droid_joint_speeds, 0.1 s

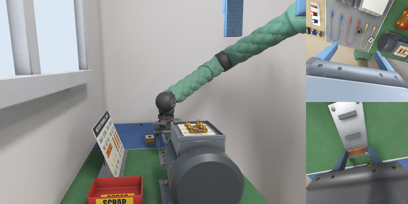R joints 47 55 -74 96 64 -72 -45, 709 -379 23, 0 0 -100, 100 -7 0, 60. L joints 81 60 -76 110 88 -97 48, 734 348 432, 0 0 -100, 0 -100 0, 110. Torso joints 872. Base. Camera 861 558 389, -10 -98 -16, -99 11 -3

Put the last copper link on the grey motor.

[0.00, -0.01, 0.00, -0.02, 0.01, -0.01, -0.01, 0.61, 0.00, 0.00, 0.00, 0.00, 0.00, 0.00, 0.00, 0.00, 0.000, 0.000, 0.000, 0.00]
